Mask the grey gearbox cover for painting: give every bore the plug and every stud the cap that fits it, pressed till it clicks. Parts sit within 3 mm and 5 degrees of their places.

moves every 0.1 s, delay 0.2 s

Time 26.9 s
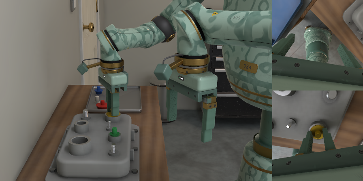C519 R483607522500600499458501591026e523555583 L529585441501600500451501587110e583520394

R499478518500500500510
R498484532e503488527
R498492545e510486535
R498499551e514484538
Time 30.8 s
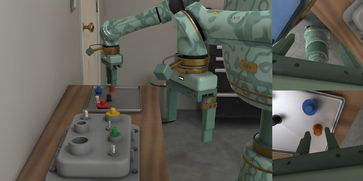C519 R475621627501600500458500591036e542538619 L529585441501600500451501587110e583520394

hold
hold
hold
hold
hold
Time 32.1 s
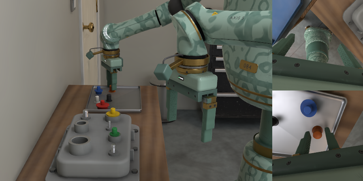C519 R475623627500600500458500591036e541540617 L529585441501600500451501587110e583520394

hold
R500495500
R500487499
R499478493
R498471482
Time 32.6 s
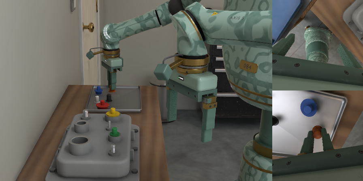C519 R475623627500600501458500591020e541539618 L529585441501600500451501587110e583520394

R495469469
R493474457
R492478449
R492482446499500500500
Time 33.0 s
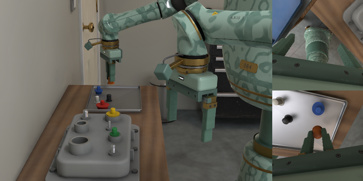C519 R474611620500600501458499591020e543534622 L529585441501600500451501587110e583520394

R492485445
R492487444e481505489
R492489444e479509484
R492490443e478511480
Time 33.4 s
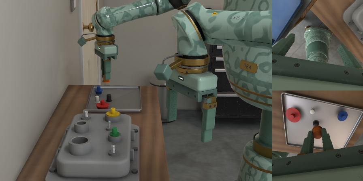C519 R471603597500600501458499591020e538531621 L529585441501600500450501587110e583520394

R491490443e477513476
R492492444e477516472
R492493444e478517468
R492494444e478517465
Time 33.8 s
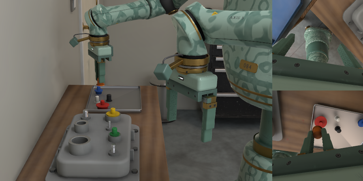C519 R468599573500600501458499591020e528536613 L529585441501600500451501587110e583520394

R492494444e479515462
R492495444e480513459
R493496447e482510458
R494497449e484509459
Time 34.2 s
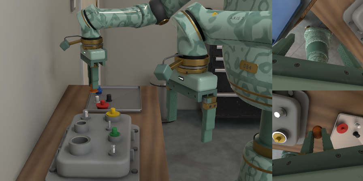C519 R465597549500600500458500591020e519543597 L529585441501600500450501587110e583520394

R495498459
R496499473
R498499486
R500499495
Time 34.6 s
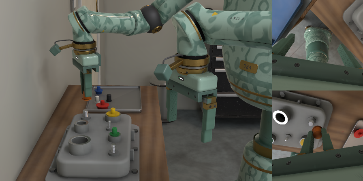C519 R463595528501600500458500591020e512547580 L529585441501600500450501587110e583520394

hold
hold
hold
R501506501
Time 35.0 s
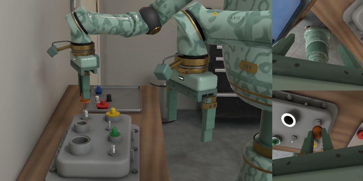C519 R462595524500600500458500591020e511547577 L529585441501600500451501587110e583520394

R501512501
R501516501
R501516501
R501515500
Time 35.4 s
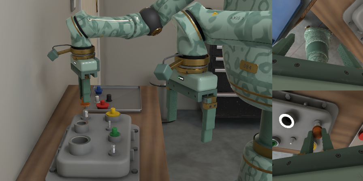C519 R462599524500600500458500591020e512548577 L529585441501600500450501587110e583520394

R500512500
R501511501
R501511501
R501511501
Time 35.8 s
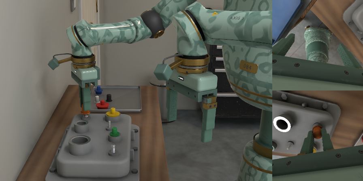C519 R462605524500600500458500591020e513550575 L529585441501600500450501587110e583520394

R501511501
R501512501
R501514501
R501514501
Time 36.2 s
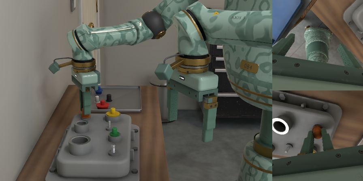C519 R462607524500600500458500591020e514551575 L530585441500600500451500587110e583520394

hold
hold
R501508501
R501502501501500499513
R501501501
